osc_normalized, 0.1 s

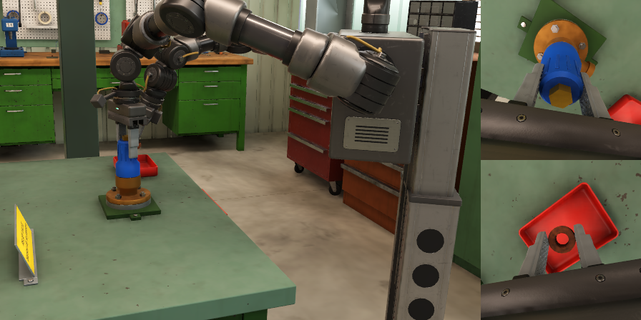R 714 -165 98, 39 6 -92, 15 -99 0, 35. L 619 128 146, 0 0 -100, 76 -65 0, 45. Base. Camera 124 1381 499, 16 -95 -27, -98 -18 3

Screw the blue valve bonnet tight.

[0.000, 0.000, 0.000, 0.000, 0.000, 0.000, 1.00, 0.000, 0.000, 0.000, 0.000, 0.000, -0.310, 0.36, 0.000, 0.000, 0.000]
